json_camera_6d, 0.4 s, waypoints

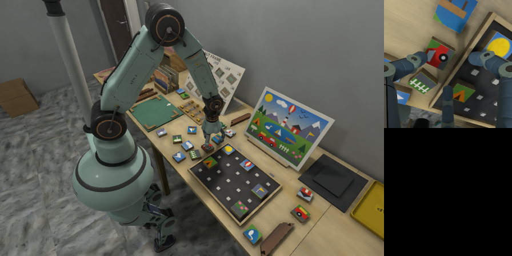R 97 66 1000, 5 73 69, 58 54 -61, 66, tips 0 -41 147, 35 21 146, -36 20 147. Base. Camera 805, -4 -73 -69
{"arm": {"position": [0.097, 0.066, 1.000], "rotation": [0.814, -0.425, 0.395, 0.579, 0.541, -0.610], "gripper": 0.066, "thumb": [0.000, -0.041, 0.147], "index": [0.035, 0.021, 0.146], "middle": [-0.036, 0.020, 0.147]}, "base": [0.000, 0.000, 0.000]}

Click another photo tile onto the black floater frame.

{"arm": {"position": [0.081, 0.069, 1.009], "rotation": [0.817, -0.420, 0.394, 0.575, 0.545, -0.610], "gripper": 0.067, "thumb": [0.000, -0.041, 0.147], "index": [0.035, 0.021, 0.146], "middle": [-0.036, 0.021, 0.147]}, "base": [0.000, 0.000, 0.000]}
